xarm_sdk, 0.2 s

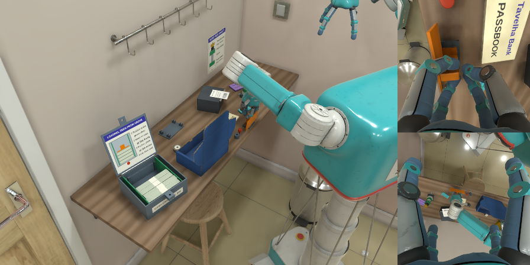R 290 -10 535, 0 0 -100, 0 100 0, 126, tips 0 -73 123, 72 0 123, 0 72 123, -72 0 123. L 523 147 59, 16 9 -98, 26 96 13, 7, tips 0 5 123, 16 0 123, 0 -15 123, -7 0 124. Base. Camera -461 878 1011, 67 -33 -66, -44 -90 0
right.set_servo_cartesian([289.6, -10.5, 535.3, 180.0, -0.2, -179.9])
right.set_gripper_position(850)
right.move_thumb(0.0, -72.5, 123.2)
right.move_index(72.4, 0.0, 123.3)
right.move_middle(0.0, 72.4, 123.3)
right.move_ring(-72.4, 0.0, 123.3)
left.set_servo_cartesian([523.5, 146.8, 59.3, 172.4, 7.3, 163.8])
left.set_gripper_position(48)
left.move_thumb(0.0, 5.4, 123.1)
left.move_index(16.4, 0.0, 123.2)
left.move_middle(0.0, -15.2, 123.5)
left.move_ring(-7.5, 0.0, 123.8)
base.move(0.0, 0.0, 0.0)

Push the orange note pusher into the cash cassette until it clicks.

right.set_servo_cartesian([289.4, -10.3, 535.3, 180.0, -0.1, -179.9])
left.set_servo_cartesian([523.1, 146.3, 66.8, 172.4, 7.3, 163.8])
left.set_gripper_position(0)
left.move_thumb(0.0, 1.7, 121.8)
left.move_index(10.6, 0.0, 120.9)
left.move_middle(0.0, -9.1, 121.4)
left.move_ring(-0.7, 0.0, 120.6)
